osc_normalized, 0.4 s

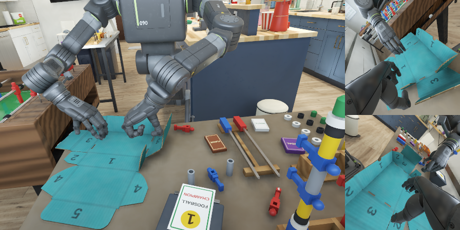R 505 -161 75, 0 -2 -100, 3 100 -2, 84, tips 15 -3 125, 21 96 126, 4 96 125, -12 97 122, -27 94 107. L 558 40 94, -1 5 -100, 2 100 5, 27, tips 16 -18 106, 17 -76 108, 6 -44 74, -10 -40 66, -22 -39 60. Base. Camera 1056 201 450, -87 -12 -48, -11 99 -5

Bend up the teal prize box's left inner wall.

[-0.001, -0.001, 0.000, 0.000, 0.000, 0.000, -0.75, 0.000, 0.000, 0.000, 0.000, 0.000, 0.000, 0.000, 0.000, 0.000, 0.000, 0.000, 0.000, 0.000, 0.000, 0.000, 0.034, -0.016, -0.338, 0.011, -0.013, -0.030, 0.44, 0.000, 0.000, 0.000, 0.000, 0.000, 0.000, 0.000, 0.000, 0.000, 0.000, 0.000, 0.000, 0.000, 0.000, 0.000, 0.000, 0.000, 0.000]
